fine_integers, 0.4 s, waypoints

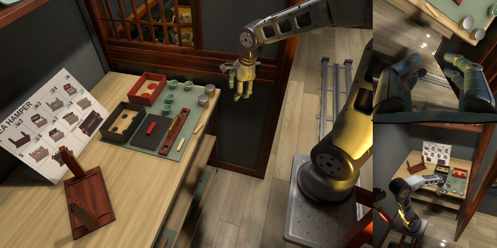R 660 -202 223, 17 -11 -98, 48 -86 18, 47, tips 18 -36 147, 18 26 147, -18 26 147, -18 -26 147. Base. Camera 513 559 856, 31 -61 -72, -93 -36 -10
66019,-20240,22284,28836,7702,2134,4689,1842,-3647,14704,1842,2642,14708,-1842,2642,14708,-1842,-2641,14709,0,0,0

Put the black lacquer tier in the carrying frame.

75741,-17299,20565,27125,11055,2953,3187,1842,-2563,14558,1842,1721,14508,-1842,1720,14508,-1842,-1718,14508,1,-15,0
